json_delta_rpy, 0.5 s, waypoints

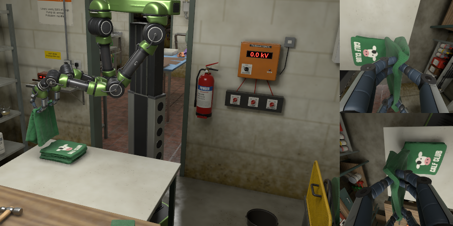R 405 -332 1127, 16 -16 -97, -44 87 -22, 1, tips 0 -12 144, 12 6 146, -12 7 146. L 524 -272 1126, 4 -22 -97, 41 -88 22, 1, tips 0 11 144, 12 -7 146, -12 -7 146. Base. Camera 1484 1390 1768, -76 -56 -33, -61 79 4

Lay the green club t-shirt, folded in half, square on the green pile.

{"right": {"position": {"x": -1.1, "y": -40.7, "z": -0.2}, "rotation": {"roll": -1.2, "pitch": -0.7, "yaw": -3.1}, "grip": 0.00, "thumb": {"thumb_x": 0.0, "thumb_y": 23.2, "thumb_z": -12.4}, "index": {"index_x": 0.0, "index_y": -19.0, "index_z": -9.7}, "middle": {"middle_x": 0.0, "middle_y": -20.0, "middle_z": -10.2}}, "left": {"position": {"x": 2.6, "y": -47.0, "z": 1.1}, "rotation": {"roll": -1.2, "pitch": -0.6, "yaw": -3.0}, "grip": 0.00, "thumb": {"thumb_x": 0.0, "thumb_y": -22.4, "thumb_z": -12.2}, "index": {"index_x": 0.0, "index_y": 18.7, "index_z": -9.4}, "middle": {"middle_x": 0.0, "middle_y": 18.2, "middle_z": -9.2}}}
